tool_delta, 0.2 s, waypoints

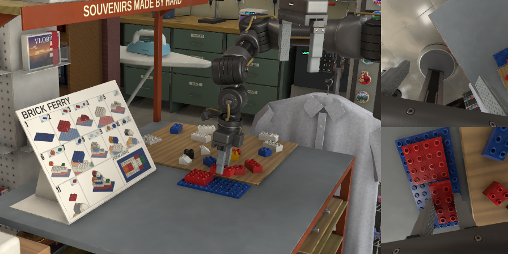R 110 582 1489, -9 99 4, 44 0 90, 30. L 216 191 1077, 0 100 0, -31 0 95, 110. Base. Camera 639, 1 30 95, 100 -3 0

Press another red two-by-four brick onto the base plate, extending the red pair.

R500501500500500500488 L500500500 B500500500
